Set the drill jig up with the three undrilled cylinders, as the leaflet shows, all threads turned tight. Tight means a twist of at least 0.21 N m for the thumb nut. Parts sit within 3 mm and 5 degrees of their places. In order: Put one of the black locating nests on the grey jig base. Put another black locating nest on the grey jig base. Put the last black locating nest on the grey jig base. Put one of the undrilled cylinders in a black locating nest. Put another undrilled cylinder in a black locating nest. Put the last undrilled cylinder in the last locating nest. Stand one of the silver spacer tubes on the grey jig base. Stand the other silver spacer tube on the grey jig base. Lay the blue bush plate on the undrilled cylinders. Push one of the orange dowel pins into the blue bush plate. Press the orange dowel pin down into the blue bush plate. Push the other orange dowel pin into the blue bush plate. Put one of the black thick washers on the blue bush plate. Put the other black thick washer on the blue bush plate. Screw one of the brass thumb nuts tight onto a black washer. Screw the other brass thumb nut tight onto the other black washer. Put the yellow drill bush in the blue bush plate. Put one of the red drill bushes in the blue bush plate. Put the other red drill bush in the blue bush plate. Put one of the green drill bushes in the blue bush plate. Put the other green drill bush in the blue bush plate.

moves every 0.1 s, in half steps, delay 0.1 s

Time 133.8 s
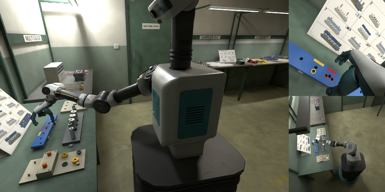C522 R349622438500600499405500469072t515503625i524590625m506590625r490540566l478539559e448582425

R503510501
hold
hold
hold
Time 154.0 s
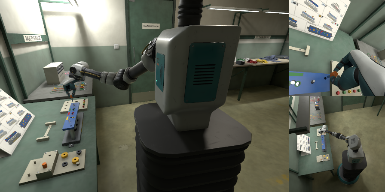C522 R372596486499600501401499512005t515532624i516558626m507545563r490542556l478542551e470559454

hold
R504498498
R504502498
R504506498
R505508497
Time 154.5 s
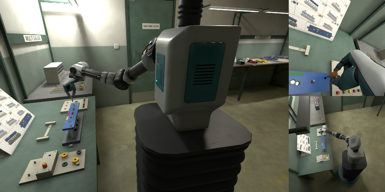C522 R372597486499600501401499512005t515532624i516558626m507545563r490542556l478542551e470559454

R504508498
R503508496
R503508496
R503508496
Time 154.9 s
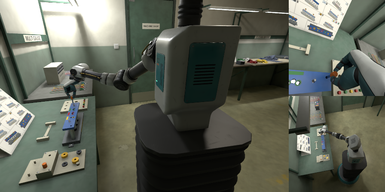C522 R372599486499600501401499512005t515532624i516558626m507545563r490542556l478542551e470560453

R504508498
R504506498
R504506498
R503508496
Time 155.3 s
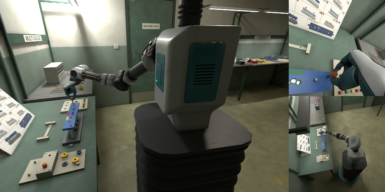C522 R372601486499600501401499512005t515532624i516558626m507545563r490542556l478542551e470560453

R503508496
R503508496
R504506498
R504506498
